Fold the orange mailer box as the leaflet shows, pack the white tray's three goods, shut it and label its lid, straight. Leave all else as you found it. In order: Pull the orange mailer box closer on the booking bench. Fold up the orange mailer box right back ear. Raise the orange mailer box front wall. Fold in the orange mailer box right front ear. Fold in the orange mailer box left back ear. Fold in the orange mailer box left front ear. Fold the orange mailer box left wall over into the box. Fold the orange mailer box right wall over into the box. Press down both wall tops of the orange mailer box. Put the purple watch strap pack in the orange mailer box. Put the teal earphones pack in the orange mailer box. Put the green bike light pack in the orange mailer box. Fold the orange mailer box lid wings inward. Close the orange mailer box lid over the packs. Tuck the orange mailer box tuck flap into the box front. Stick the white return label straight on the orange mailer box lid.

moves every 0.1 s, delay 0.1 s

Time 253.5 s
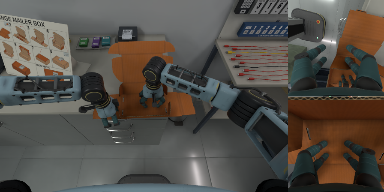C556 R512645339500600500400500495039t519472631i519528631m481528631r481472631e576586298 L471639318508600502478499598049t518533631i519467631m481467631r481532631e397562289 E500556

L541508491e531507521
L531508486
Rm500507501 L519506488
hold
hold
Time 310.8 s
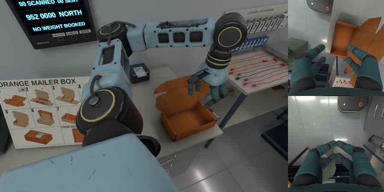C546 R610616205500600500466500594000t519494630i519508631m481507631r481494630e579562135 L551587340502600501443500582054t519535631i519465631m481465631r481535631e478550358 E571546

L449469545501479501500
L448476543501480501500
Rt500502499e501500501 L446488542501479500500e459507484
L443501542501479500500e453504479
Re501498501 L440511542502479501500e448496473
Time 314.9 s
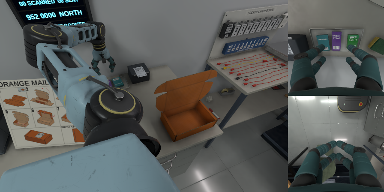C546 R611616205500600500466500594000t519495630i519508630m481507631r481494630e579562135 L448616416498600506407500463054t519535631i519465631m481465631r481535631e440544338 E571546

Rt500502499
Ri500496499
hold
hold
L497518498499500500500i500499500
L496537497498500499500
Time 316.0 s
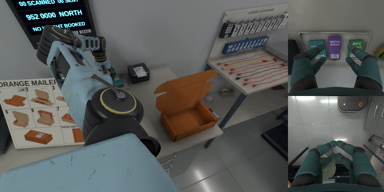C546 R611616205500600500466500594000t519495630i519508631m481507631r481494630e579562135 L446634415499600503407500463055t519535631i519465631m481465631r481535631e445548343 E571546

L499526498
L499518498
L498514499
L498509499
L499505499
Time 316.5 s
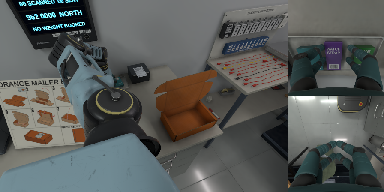C546 R611616205500600500466500594000t519495630i519508631m481507631r481494630e579562135 L446646415499600502407500463055t519535631i519464631m481465631r481535631e449554347 E571546

hold
Lt500495500i500505500m500505500r500495500
hold
Lt500495500i500505500m500505500r500495500
Lt500495500i500505500m500505500r500495500
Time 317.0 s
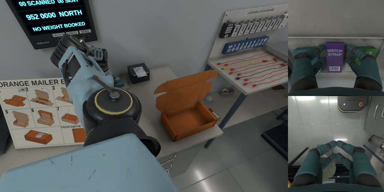C546 R611616205500600500466500594000t519495630i519508631m481507631r481494630e579562135 L446647415499600502407500463049t519532631i519467631m481467631r481532631e449554347 E571546

Lt500495500i500505500m500505500r500495500
Lt500498500i500505500m500505500r500495500
Lt500498499i500503499m500503499r500497499
Lt500494498i500508498m500509498r500492498
Lt500491498i500513497m500513497r500487497
Lt500491498i500514497m500514497r500487497
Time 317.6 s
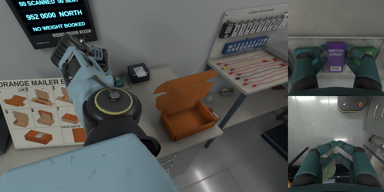C546 R611616205500600500466500594000t519495630i519508631m481507631r481494630e579562135 L446647415499600502407500463041t519528631i519471631m481471631r481528631e449554347 E571546

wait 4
L499498498
Rt500501499
hold
hold
Rt500501500
hold
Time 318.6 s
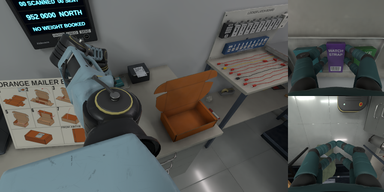C546 R611616205500600500466500594000t519494630i519508631m481507631r481494630e579562135 L445647415499600502407500463040t519528631i519472631m481472631r481528631e449554347 E571546

hold
L500477498e494487495
Rt500502499 L504456496e487473489
L515443490e482463483
L528442482e481462480
L542447475
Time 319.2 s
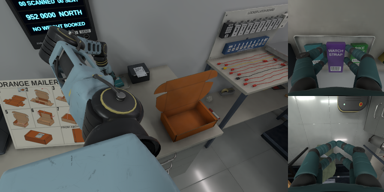C546 R611616205500600500466500594000t519494630i519508631m481507631r481494630e579562135 L448636413499600502407500462040t519528631i519472631m481472631r481528631e446548344 E571546

L551452471
L556456469
L558458467
L558459466
L558459465
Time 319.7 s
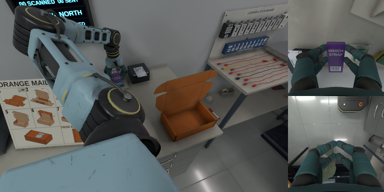C546 R611616205500600500466500594000t519495630i519508631m481507631r481494630e579562135 L468618403498600503407500463040t519528631i519472631m481472631r481528631e441535336 E571546

L558459465
L558459465
L558459465
L557459466
L557459466499500499500
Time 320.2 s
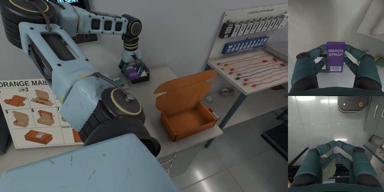C546 R611616205500600500466500594000t519495630i519508631m481507631r481494630e579562135 L490602390498600503407499463040t519528631i519472631m481472631r481528631e441528333 E571546

L557459465
L558459465
L558460465
L558459466
L558460466
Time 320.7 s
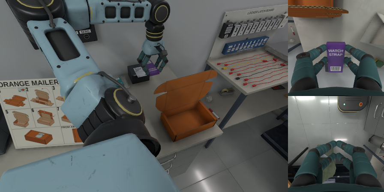C546 R610616205500600500466500594000t519495630i519508631m481507631r481494630e579562135 L513586378498600503407499463040t519528631i519472631m481472631r481528631e447526337 E571546

L558462465e535510528
L557466464499501499500e541512529
L556479463e544514528
L555494462e545507522
L553512461e544496514
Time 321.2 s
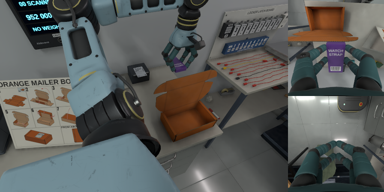C546 R610616205500600500466500594000t519495630i519508631m481507631r481494630e579562135 L536574365498600504407499464040t519528631i519472631m481472631r481528631e460529348 E571546

L551527461
L546541466
L540552473
L532562483
L525569491
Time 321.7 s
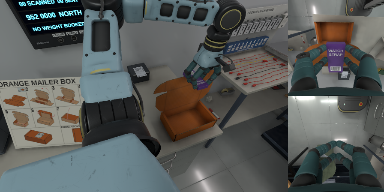C546 R610616205500600500466500594000t519495630i519508631m481507631r481494630e579562135 L554586353497600503407499464040t519528631i519472631m481472631r481528631e477524351 E571546

L521573496
L519575498
L517575499
L515574498
L510571499
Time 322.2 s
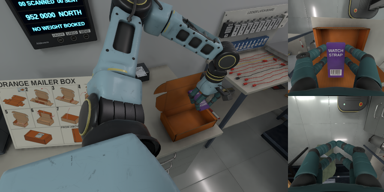C546 R610616205500600500466500594000t519495630i519508631m481507631r481494630e579562135 L563614351498600502407499464040t519527631i519472631m481472631r481528631e492526353 E571546

L506567499
L502562499
L499557499
L498547500
L498536500
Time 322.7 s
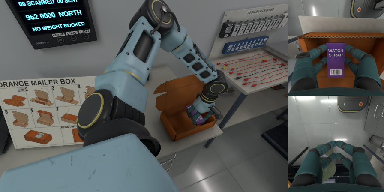C546 R610616205500600500466500594000t519495630i519508631m481507631r481494630e579562135 L565639351498600502407499464040t519527631i519472631m481472631r481528631e506534353 E571546

L499522500
hold
hold
hold
hold
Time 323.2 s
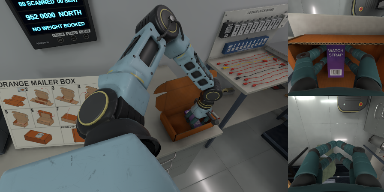C546 R610616205500600500466500594000t519495630i519508631m481507631r481494630e579562135 L565647351499600502407500464040t519527631i519472631m481472631r481528631e510538353 E571546

hold
hold
hold
L498499500
hold
hold
L499500500
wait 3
Lt500496500i500507499m500507499r500493499
Lt500500501i500499500m500501500r500501500
Lt500502500i500498500m500498500r500502500
Lt500503500i500497500m500497500r500503500
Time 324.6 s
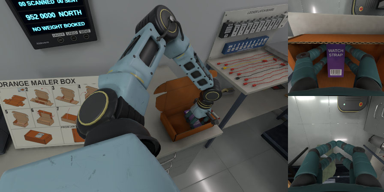C546 R610616205500600500466500594000t519495630i519508631m481507631r481494630e579562135 L565647351499600502407500464041t519528631i519471631m481471631r481529631e510538353 E571546

hold
hold
Lt500501500m500499500r500501500
Lt500501500r500501500
Ri500497498 L499489499t500501500
L499471499r500501500
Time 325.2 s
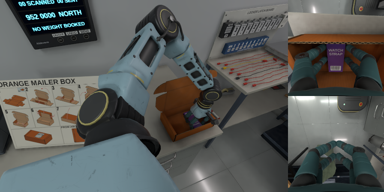C546 R610616205500600500466500594000t519495630i519508631m481507631r481494630e579562135 L565647351499600502407500464047t519531631i519468631m481468631r481531631e510538353 E571546

L499452500
Rt500501500 L498437500e473474500
L497430501
L495426504
L494426507500499501500
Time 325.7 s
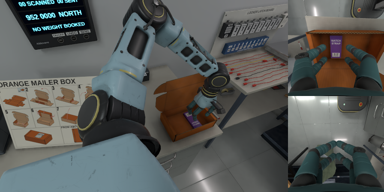C546 R610616205500600500466500594000t519494630i519508630m481507631r481494630e579562135 L565627352499600502407500464048t519532631i519468631m481468631r481532631e502531353 E571546

L493425509
L492425510t500508500i500492500m500492500r500508500
L492425511501499501500
L490426512m500493500
Rt500502499i500496499 L488429513
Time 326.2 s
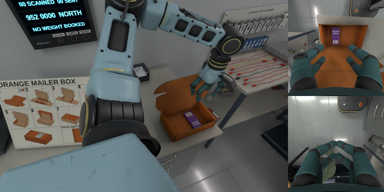C546 R610616205500600500466500594000t519494630i519508630m481507631r481494630e579562135 L563599355499600503407500463060t519538631i519462631m481462631r481538631e489525352 E571546

L481440518501499501500
L472455524500498501500
L460473532
L450488539500498501500e461531507
L443499543e458540506
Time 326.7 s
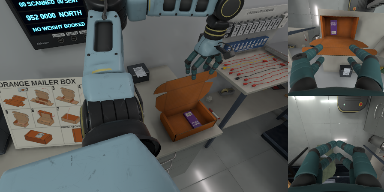C546 R610616205499600500466500594000t519495630i519508631m481507631r481494630e579562135 L553579365499600503408501461063t519540631i519461631m481460631r481540631e479525352 E571546

L441505544501499502500e459525498
L441507543e461505489
L439507543e465488483
L438507544501499502500
L437507545501498501500
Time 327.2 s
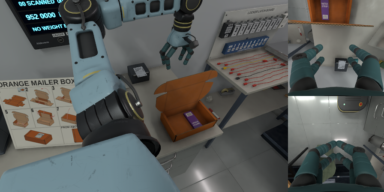C546 R610616205500600500466500594000t519495630i519508631m481507631r481494630e579562135 L532581382499600503408500460063t519540631i519461631m481460631r481540631e463532350 E571546

L437508545
L437510545501498501500
L439516542
L441525538502499501500
L444534533502499501500
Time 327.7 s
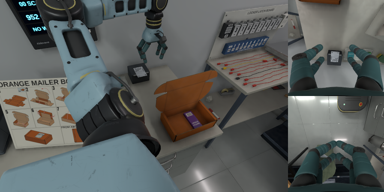C546 R610616205500600500466500594000t519495630i519508631m481507631r481494630e579562135 L509585399499600503409500459063t519540631i519461631m481460631r481540631e454529345 E571546

L446541530
L447546528502498501500
L447548527
L447549526
L447549526501499502500
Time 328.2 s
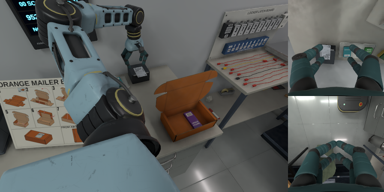C546 R610616205500600500466500594000t519495630i519508631m481507631r481494630e579562135 L489602411498600504410500457063t519540631i519461631m481460631r481540631e451532344 E571546

L447550526
L447549526502499502500
L448549526502499501500
L448549526
L456541522502499501500
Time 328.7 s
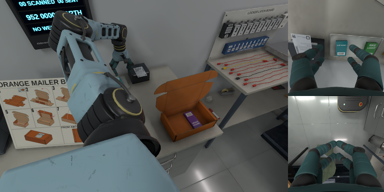C546 R610616205500600500466500594000t519495630i519508631m481507631r481494630e579562135 L469622421498600505410500456063t519540631i519461631m481460631r481540631e453540347 E571546

L470526515
hold
hold
hold
hold
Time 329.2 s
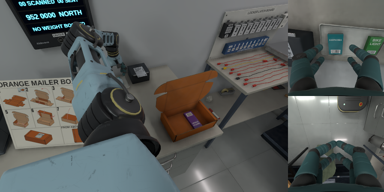C546 R611616205500600500466500594000t519495630i519508631m481507631r481494630e579562135 L460630426497600506410500455063t519540631i519461631m481460631r481540631e457548351 E571546

hold
L498516499499499500500t500501500i500499500m500499500r500501500
L497531498498499499500
L498539498498499499500
L498537499
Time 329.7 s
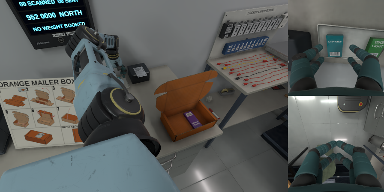C546 R611616205500600500466500594000t519495630i519508631m481507631r481494630e579562135 L460636426498600504411500455064t519540631i519460631m481460631r481540631e459550352 E571546

L499530499
L499524499
L499515499
hold
hold
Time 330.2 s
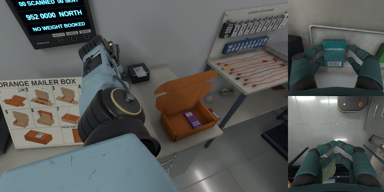C546 R610616205500600500466500594000t519495630i519508631m481507631r481494630e579562135 L459647426498600504411500454065t519540631i519460631m481460631r481540631e466558355 E571546

Lt500495500i500505500m500505500r500495500
hold
Lt500495500i500505500r500495500
Lt500495500i500505500m500505500r500495500
Lt500495500i500505500m500505500r500495500
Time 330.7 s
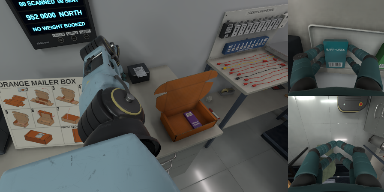C546 R610616205500600500466500594000t519495630i519508631m481507631r481494630e579562135 L459647426498600504411500454055t519535631i519464631m481464631r481536631e466559355 E571546

Lt500499500i500505500m500505500r500495500
Lt500499500i500502500m500502500r500498500
Lt500495499i500507499m500507499r500493499
Lt500491498i500512498m500512498r500488498
Lt500490498i500514497m500514497r500486497
Lr500487498
Li500514498
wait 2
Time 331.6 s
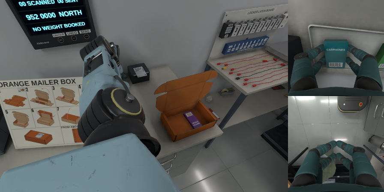C546 R610616205500600500466500594000t519495630i519508631m481507631r481494630e579562135 L459648426498600504411500454049t519532631i519467631m481467631r481532631e466559355 E571546

hold
hold
L499499497
hold
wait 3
L500476497
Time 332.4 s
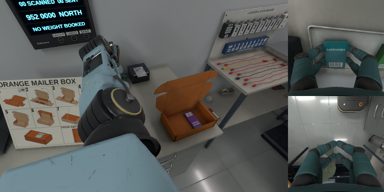C546 R610616205500600500466500594000t519495630i519508631m481507631r481494630e579562135 L459648426498600504411500454049t519532631i519467631m481467631r481532631e466558355 E571546

L502454495
L509439486
L516436476500501500500
L525439465
L531442458
